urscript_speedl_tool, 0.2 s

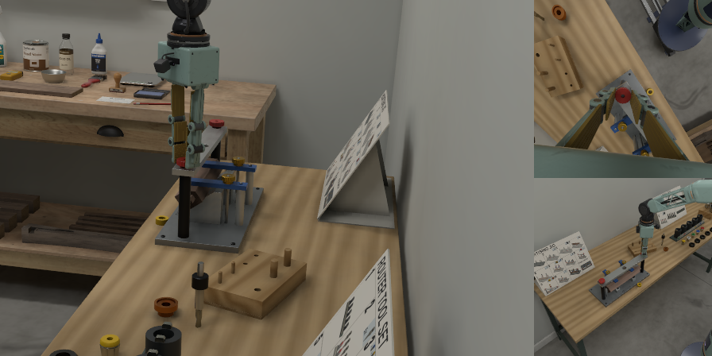R -146 499 1698, 1 100 0, -65 1 76, 38. Camera 1558, 2 30 95, 100 -6 0

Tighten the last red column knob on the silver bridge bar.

speedl(in_tool([-0.002, 0.000, 0.001, -0.03, 0.02, 0.13]), a=5)
rq_move(213)
